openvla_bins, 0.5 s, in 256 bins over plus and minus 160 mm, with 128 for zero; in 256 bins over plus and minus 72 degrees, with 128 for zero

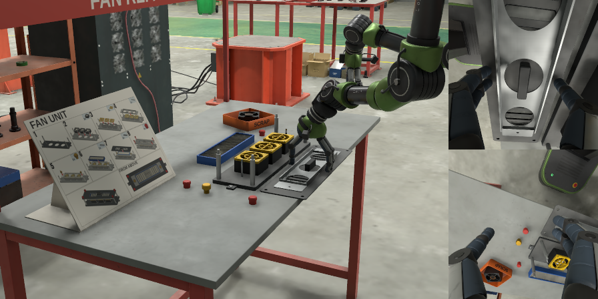R 443 -202 2030, 1 95 32, -5 32 -95, 97, tips 0 -58 146, 12 56 147, -12 57 147. L 267 43 1803, 1 95 32, -89 -14 44, 104, tips 0 61 145, 12 -59 147, -12 -60 147. Base. Camera 647, -1 -95 -32

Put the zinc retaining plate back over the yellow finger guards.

128 128 128 128 128 128 199 128 128 128 128 128 128 128 128 128 128 128 128 128 128 128 131 128 94 124 128 156 126 128 155 127 128 128 128
